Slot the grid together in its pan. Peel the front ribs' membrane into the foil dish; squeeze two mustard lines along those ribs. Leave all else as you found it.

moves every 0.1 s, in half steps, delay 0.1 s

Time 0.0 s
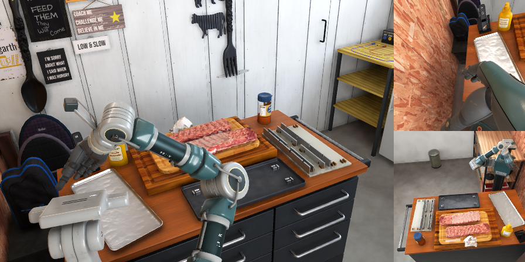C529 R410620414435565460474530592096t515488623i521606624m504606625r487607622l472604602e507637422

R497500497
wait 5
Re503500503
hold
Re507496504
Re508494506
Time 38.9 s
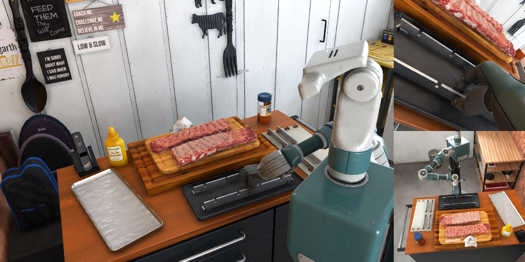C529 R533702491490599506466491594000t514538625i524553626m505553626r490543556l478542551e622640495

hold
Rt501510497i499495498m500495497
Rt500501500i500500501m500499500
Rt500499500i500501500m500501500
Rt500498500i500502500m500502500
Ri500502500m500502500
Rt500498500i500503500m500503500
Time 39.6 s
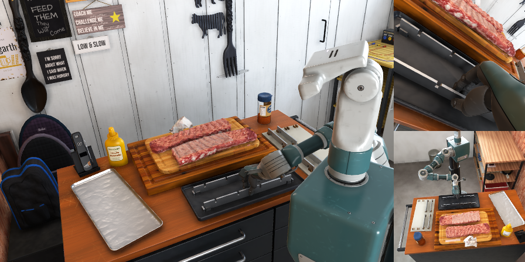C529 R533702491490599505466491594003t514536625i524555626m505555626r490543556l478542551e622640495

Rt500494499i499507499m500506499r500499504l500499503
R500500497t501496499
Rt501498499i500504499m501503499r500498507l501498506
Rm501501500r500499504l500499503
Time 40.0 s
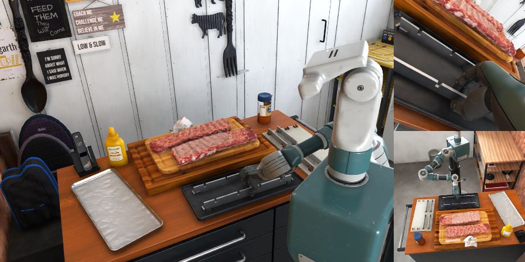C529 R533702491490599505466492594013t514532624i523561625m505561625r490542559l478541553e622640495

R500484497r500500502
R500460497r500500502l500500502
R504444504500502500500
R511438514500508500500
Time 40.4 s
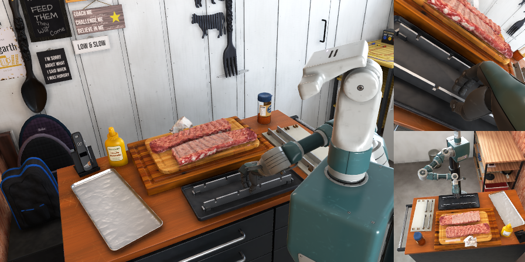C529 R533697492490599505466491594013t515532624i524561625m506561625r490541563l478540557e622638495

R522446531501518501500r500500502l500500502
R534464553501526501500
R541482569501532501500r500500502
R544492574501536504500
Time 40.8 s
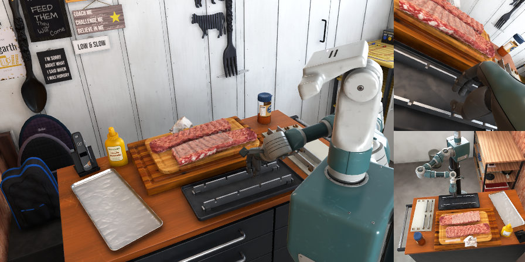C529 R539688501490599508480491598013t515532624i524561625m506561625r490541565l478540559e627634494

R545498573501536504500
R545498573503536503500
R544496571501536501500
R544498571501536501500
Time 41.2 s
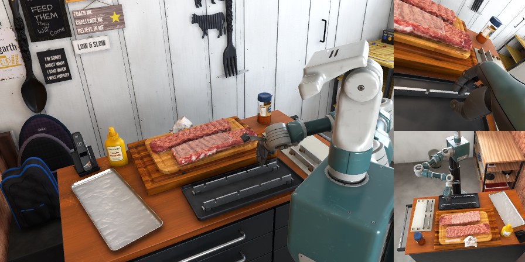C529 R550687520491599511511490599013t515532624i524561625m506561625r490541566l478540559e634631491

R543498573503536503500
R543498573501536504500
R544498571501536504500
R545496573501536501500e496494504
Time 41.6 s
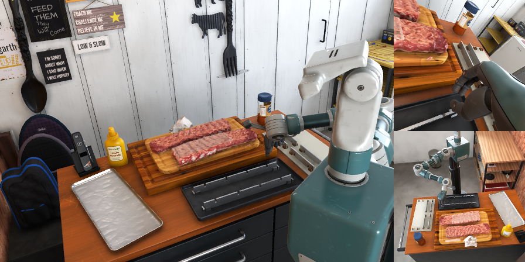C529 R559687537491599514537490592013t515532624i524561625m506561625r490541566l478540559e634630490

R544496571501536501500e491494506
R543496573503536503500
R544498571503536503500
R544498571503536503500
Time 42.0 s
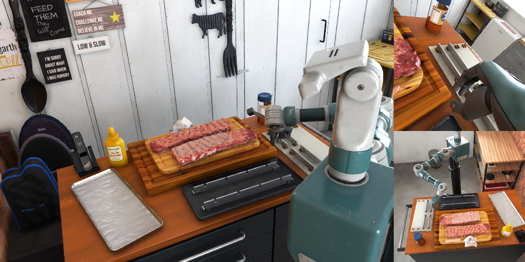C529 R568687551494598517558490581013t515532624i524561625m506561625r490541566l478540559e633630491

R544496571503536503500
R543496573501534501500
R543496573501534501500
R543498570501536504500
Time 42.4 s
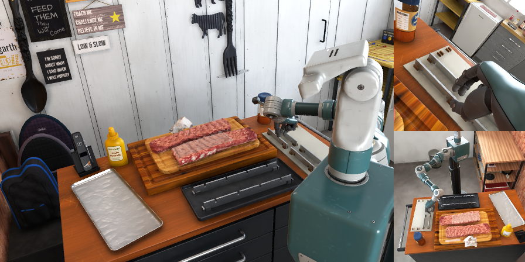C529 R578687568497598519578491562013t515532624i524561625m506561625r490541566l478540559e627631494

R543504570503536503500
R541514569503534503500
R533526554501528501500
R521536533501518501500
